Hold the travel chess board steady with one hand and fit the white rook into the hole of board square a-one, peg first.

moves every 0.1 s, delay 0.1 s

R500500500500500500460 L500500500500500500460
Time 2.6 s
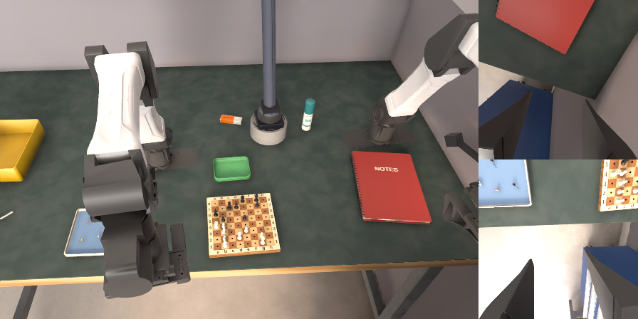C547 R462653332500600502599499514075 L608653354499600502599501515075

R502500502499497499460 L494500501500500501460
R505500505498493498460 L485501501499500502460
R508500511497487496476 L470501503498500504460
R514499515495480494500 L454500504496500506467
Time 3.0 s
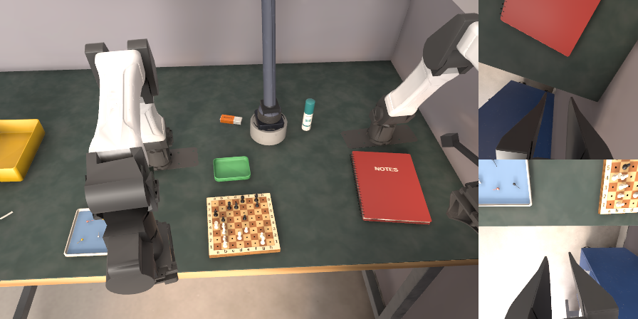C547 R463653334503600500597497523017 L602654354496600501599503515011

R519499519493474492500 L442499505495500507500
R521500520492471491500 L437499505494500508500
R521501521493471491500 L436501505494500509500
R521501522493470491500 L434502506495500509500
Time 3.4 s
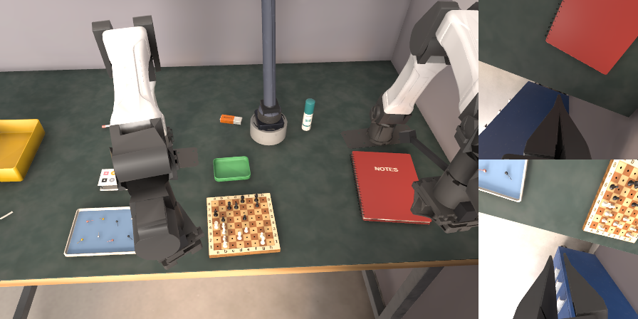C547 R471654341515599494581491558017 L578654356486599494598515514000

R521501523492470491500 L434502506495500509500
R521502523492470491500 L433501507495501509500
R520504522493470491500 L435501507495501508500
R520506522493470491500 L435503506495500509500
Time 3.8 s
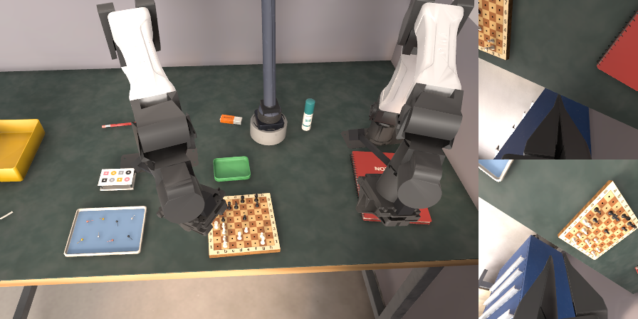C547 R479655350529595494550490586017 L552655359474596488596527512000

R518510521492470491500 L435506506495500509500
R517515519492471491500 L438509507495500509500
R514518515493473491500 L444515506496501508500
R511518512494476492500 L452522506497501507500
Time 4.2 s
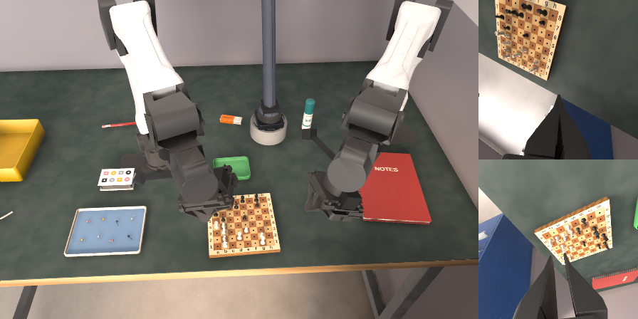C547 R485660358542591499511496599017 L527658361463591481591540509000

R507514507495481494500 L465523505498500505500
R505510505497486496500 L477519504499500503500
R504506503498492497500 L486512502499500502500
R503503502
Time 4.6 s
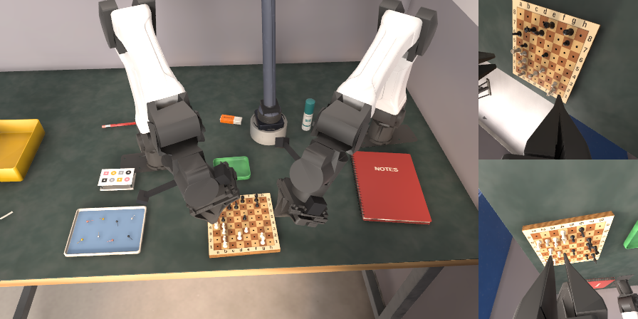C547 R487665360547588504491500600017 L517665362458588479589545508000

hold
hold
R501500501 L499504501
R501502503 L496506502500501499500
R502504506500500500500 L493510504
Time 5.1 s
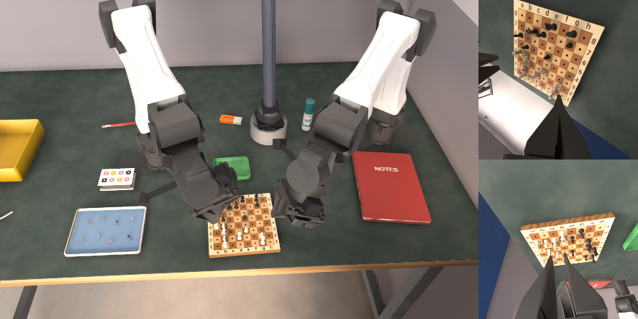C547 R487665360547588504491500600017 L516665362457588479589545507000

R502507508501502500500 L491514504500502499500
R502509507501503500500 L492517503499502499500
R501512505501503500500 L495520501499502499500
R500513502501503500500 L499521501499502499500
